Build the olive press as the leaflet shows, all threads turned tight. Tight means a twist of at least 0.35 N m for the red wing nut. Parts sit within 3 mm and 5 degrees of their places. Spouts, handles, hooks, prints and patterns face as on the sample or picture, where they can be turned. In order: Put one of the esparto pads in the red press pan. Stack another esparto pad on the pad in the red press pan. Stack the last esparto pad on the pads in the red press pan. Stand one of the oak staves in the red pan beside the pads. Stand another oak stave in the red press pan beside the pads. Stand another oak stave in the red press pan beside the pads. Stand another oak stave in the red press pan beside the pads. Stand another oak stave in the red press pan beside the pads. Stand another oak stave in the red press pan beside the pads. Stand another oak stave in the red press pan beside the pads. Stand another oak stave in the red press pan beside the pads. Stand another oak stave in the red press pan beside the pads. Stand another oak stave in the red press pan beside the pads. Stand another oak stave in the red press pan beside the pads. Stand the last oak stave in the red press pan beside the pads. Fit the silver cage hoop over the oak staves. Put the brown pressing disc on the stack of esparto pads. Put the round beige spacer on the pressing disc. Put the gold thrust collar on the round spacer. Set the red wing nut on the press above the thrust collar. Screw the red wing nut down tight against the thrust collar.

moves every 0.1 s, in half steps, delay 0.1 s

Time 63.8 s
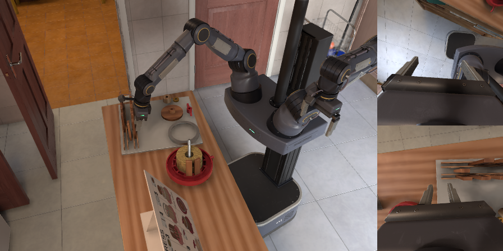C544 R436770529477597495476499597036e506674572 L609710468500600500448500586110e668664518

R442522568500508496500
R452518553501506497500
R470512531
R489506513500502500500
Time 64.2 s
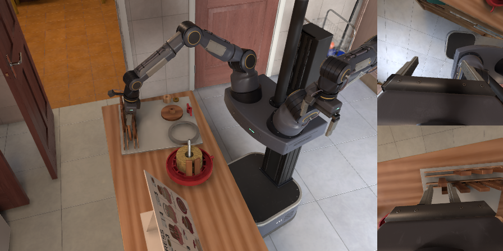C544 R425774542480598496481500598036e498681578 L609710468500600500448500586110e668664518

R499500503
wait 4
R503498501
hold
hold
